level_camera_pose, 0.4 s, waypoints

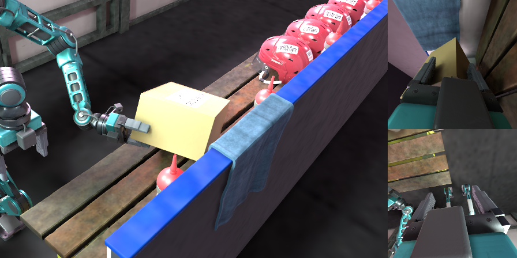R -285 732 645, 0 100 0, -61 0 -79, 94. L -21 914 959, 96 -3 -27, 10 96 25, 79. Camera 1577, 10 67 74, 99 -14 0
R429683411500600500439500421094 L495729490596497473510596525079

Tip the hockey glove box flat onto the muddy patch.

L492744483595503468512590542078
